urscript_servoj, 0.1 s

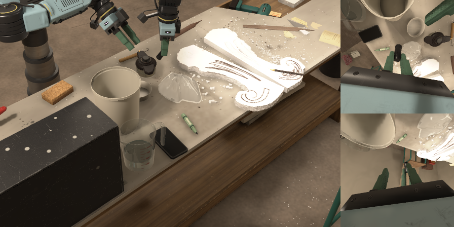R joints 97 0 -93 98 -130 79 -114, 478 135 1058, 70 23 -68, -51 83 -24, 49. L joints 102 32 -99 70 -75 90 -91, 552 211 1035, -3 -8 -100, -79 62 -2, 18. Torso joints 276. Camera 1531 -655 1975, -53 49 -69, 67 75 1
servoj([1.7007, 0.0061, -1.6202, 1.7040, -2.2696, 1.3802, -1.9898]) # right
rq_move(141) # right
servoj([1.7786, 0.5562, -1.7215, 1.2187, -1.3116, 1.5717, -1.5848]) # left
rq_move(213) # left
set_torso([0.276])

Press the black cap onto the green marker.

servoj([1.7090, -0.0238, -1.6528, 1.7115, -2.3640, 1.3406, -1.9860]) # right
rq_move(147) # right
servoj([1.8012, 0.5515, -1.6899, 1.2197, -1.2264, 1.6375, -1.4791]) # left
rq_move(255) # left
